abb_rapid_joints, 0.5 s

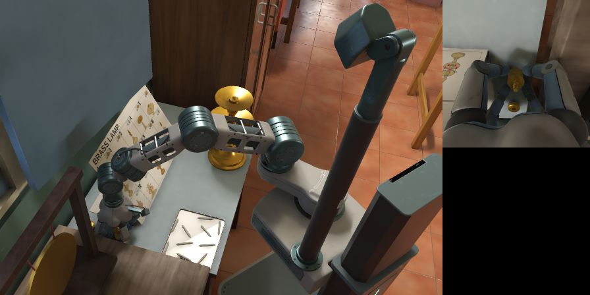R joints -24 -45 63 66 0 50 -20, 387 532 30, 0 1 -100, 1 100 1, 43, tips 0 -32 157, 31 0 157, 0 30 157, -32 0 158. Torso joints 570. Base. Camera -376 748 1217, 55 -43 -72, -56 -83 7
MoveAbsJ [-24.0,-45.2,63.5,66.2,-0.3,49.8,-19.7], vmax, fine, tool0;
g_MoveTo 43.0;
Set_thumb [0.0,-31.5,157.2];
Set_index [31.0,0.0,157.4];
Set_middle [0.0,30.5,157.2];
Set_ring [-31.5,0.0,157.5];
Set_torso [570.0];
Set_base [0.0,0.0,0.0];

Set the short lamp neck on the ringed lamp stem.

MoveAbsJ [-24.4,-45.1,63.6,66.0,0.3,50.3,-19.9], vmax, fine, tool0;
g_MoveTo 24.3;
Set_thumb [0.0,-22.5,157.2];
Set_index [22.5,0.0,157.4];
Set_middle [0.0,22.5,157.1];
Set_ring [-22.5,0.0,157.5];
